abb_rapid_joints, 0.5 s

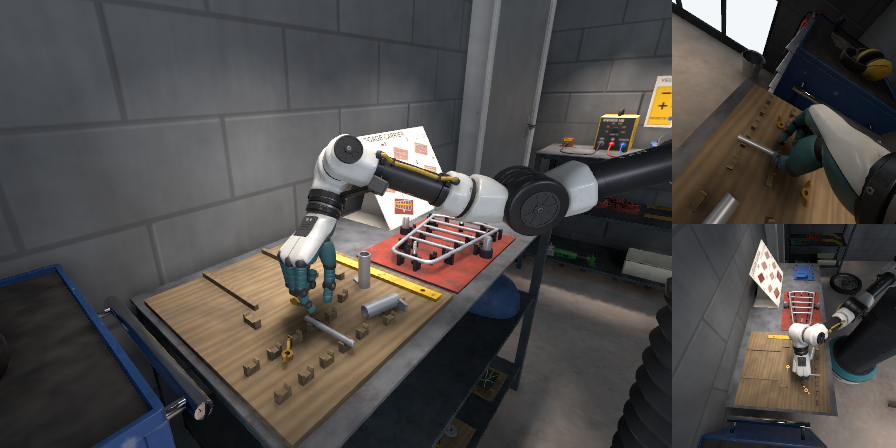R joints 73 8 42 35 -89 -37, 697 -209 79, -12 13 -98, 76 65 -1, 11, tips 15 28 125, 15 65 125, 6 43 75, -10 40 66, -22 39 60. Torso joints 282. Base. Camera 721 271 393, -11 -93 -36, -99 12 -2
MoveAbsJ [73.0,7.6,42.2,34.9,-89.0,-37.3], vmax, fine, tool0;
g_MoveTo 11.0;
Set_thumb [15.2,28.3,124.5];
Set_index [15.5,65.3,125.0];
Set_middle [6.3,43.4,74.7];
Set_ring [-10.1,40.4,66.3];
Set_little [-21.6,38.8,60.0];
Set_torso [281.6];
Set_base [0.0,0.0,0.0];

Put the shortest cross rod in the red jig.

MoveAbsJ [70.1,7.5,41.3,35.4,-85.5,-39.8], vmax, fine, tool0;
g_MoveTo 10.9;
Set_thumb [15.0,28.1,123.9];
Set_index [15.4,65.6,125.0];
Set_middle [6.2,43.3,74.7];
Set_ring [-10.1,40.4,66.6];
Set_little [-21.3,38.9,60.4];
Set_base [0.0,0.1,0.0];
